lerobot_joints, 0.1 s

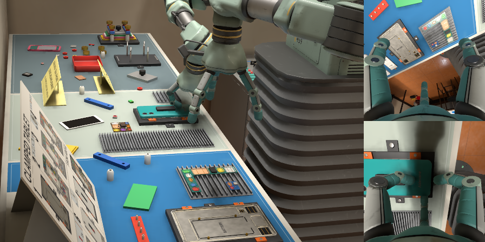R joints 84 35 -108 129 -144 114 88, 355 -198 25, 1 -29 -96, -87 46 -15, 45, tips 0 -29 132, 25 14 133, -29 17 134. L joints 113 55 -102 121 -110 109 -61, 409 264 220, 0 0 -100, 0 -100 0, 142, tips 0 82 147, 71 -41 147, -71 -41 147. Torso joints 365. Base. Camera 786 1410 696, -23 -89 -39, -97 22 6
{"right_j1.pos": 83.9, "right_j2.pos": 35.0, "right_j3.pos": -108.1, "right_j4.pos": 129.0, "right_j5.pos": -144.3, "right_j6.pos": 114.1, "right_j7.pos": 88.1, "right_grip.pos": 32, "right_thumb_x.pos": 0.0, "right_thumb_y.pos": -29.5, "right_thumb_z.pos": 132.5, "right_index_x.pos": 25.1, "right_index_y.pos": 14.2, "right_index_z.pos": 133.0, "right_middle_x.pos": -29.1, "right_middle_y.pos": 16.7, "right_middle_z.pos": 133.7, "left_j1.pos": 112.9, "left_j2.pos": 55.0, "left_j3.pos": -101.9, "left_j4.pos": 120.7, "left_j5.pos": -110.3, "left_j6.pos": 108.8, "left_j7.pos": -60.7, "left_grip.pos": 100, "left_thumb_x.pos": 0.0, "left_thumb_y.pos": 82.0, "left_thumb_z.pos": 146.6, "left_index_x.pos": 71.1, "left_index_y.pos": -41.1, "left_index_z.pos": 146.5, "left_middle_x.pos": -71.1, "left_middle_y.pos": -41.1, "left_middle_z.pos": 146.5, "t1.pos": 364.6, "forward.pos": 0.0, "left.pos": 0.0, "turn_left.pos": 0.0}

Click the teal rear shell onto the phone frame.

{"right_j1.pos": 84.5, "right_j2.pos": 34.7, "right_j3.pos": -109.6, "right_j4.pos": 128.7, "right_j5.pos": -144.7, "right_j6.pos": 115.2, "right_j7.pos": 87.6, "right_grip.pos": 22, "right_thumb_x.pos": 0.0, "right_thumb_y.pos": -29.7, "right_thumb_z.pos": 132.5, "right_index_x.pos": 25.1, "right_index_y.pos": 14.4, "right_index_z.pos": 133.0, "right_middle_x.pos": -18.9, "right_middle_y.pos": 10.9, "right_middle_z.pos": 130.4, "left_j1.pos": 112.9, "left_j2.pos": 54.7, "left_j3.pos": -101.8, "left_j4.pos": 120.7, "left_j5.pos": -110.3, "left_j6.pos": 108.8, "left_j7.pos": -60.5, "left_grip.pos": 100, "left_thumb_x.pos": 0.0, "left_thumb_y.pos": 82.0, "left_thumb_z.pos": 146.6, "left_index_x.pos": 71.1, "left_index_y.pos": -41.1, "left_index_z.pos": 146.5, "left_middle_x.pos": -71.1, "left_middle_y.pos": -41.1, "left_middle_z.pos": 146.5, "t1.pos": 364.6, "forward.pos": -0.1, "left.pos": -0.1, "turn_left.pos": 0.0}
